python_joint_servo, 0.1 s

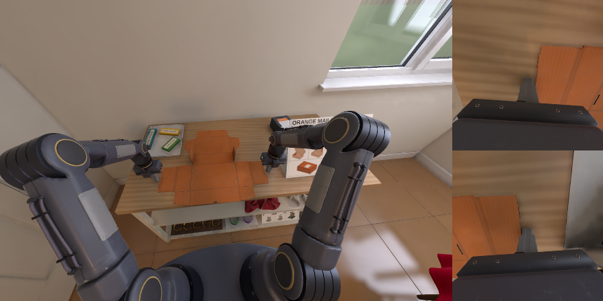R joints 9 37 -3 94 -22 47 5, 493 -300 17, 0 4 -100, -4 -100 -4, 0. L joints 5 41 -7 88 -17 49 -2, 520 285 16, 0 -4 -100, -4 -100 4, 0. Torso joints 411. Base. Head -8 47. Camera 53 -11 675, 68 -9 -73, -14 -99 0
right.servo_j([0.165, 0.653, -0.058, 1.635, -0.376, 0.824, 0.085])
right.gripper.move(0.000)
left.servo_j([0.081, 0.720, -0.128, 1.538, -0.295, 0.852, -0.029])
left.gripper.move(0.000)
torso.move(0.411)
base.move(0.000, 0.000, 0.000)
head.move(-0.138, 0.814)

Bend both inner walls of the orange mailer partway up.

right.servo_j([0.148, 0.660, -0.063, 1.650, -0.379, 0.800, 0.113])
right.gripper.move(0.001)
left.servo_j([0.067, 0.729, -0.130, 1.545, -0.297, 0.839, -0.011])
